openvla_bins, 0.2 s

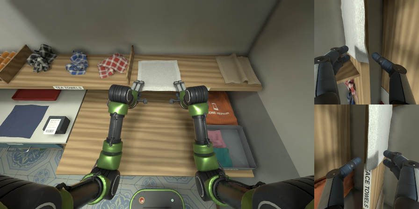R 115 -74 808, -23 -44 87, -12 -87 -47, 51, tips 0 -22 146, 12 47 146, -12 47 146. L -97 -75 808, 27 -42 86, -14 87 47, 52, tips 0 21 146, 12 -50 147, -12 -47 146. Base. Head 0 54. Camera 968, 0 -58 -82

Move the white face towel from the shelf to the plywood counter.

127 126 126 128 128 128 94 128 130 128 128 128 128 128 128 128 128 126 127 128 128 128 95 128 125 128 128 128 128 128 128 128 128 128 128 128 128
